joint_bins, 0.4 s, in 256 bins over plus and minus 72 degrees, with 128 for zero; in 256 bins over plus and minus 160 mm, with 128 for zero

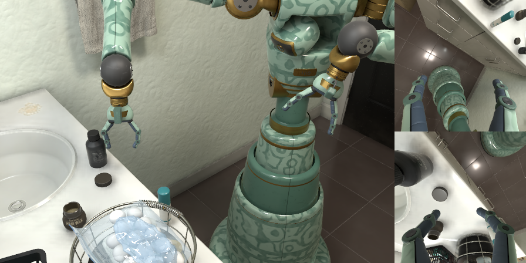R joints 11 104 -40 102 97 -45 -88, 298 -450 96, 19 0 -98, -4 100 -1, 48, tips 0 -32 97, 0 27 97. L joints 83 23 -75 110 -99 81 -27, 357 -59 205, 8 -37 -92, -39 -86 32, 83, tips 0 50 96, 0 -49 97. Torso joints 387. Camera 1020 -276 644, -82 -1 -58, 0 100 0

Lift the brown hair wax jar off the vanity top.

141 88 153 87 103 106 123 165 128 124 127 128 137 129 117 128 129 127 123 108 104 255 128 128 128 128 128 128 128
